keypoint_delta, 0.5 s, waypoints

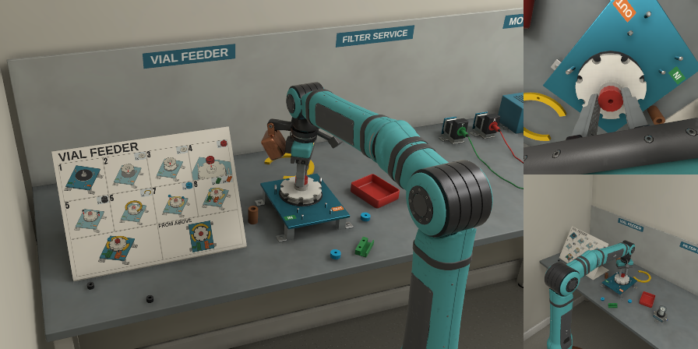R 123 909 1444, 0 100 0, -22 0 -98, 32. Camera 1012, 1 53 85, 100 -2 0

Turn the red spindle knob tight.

R499500500533501452470501548
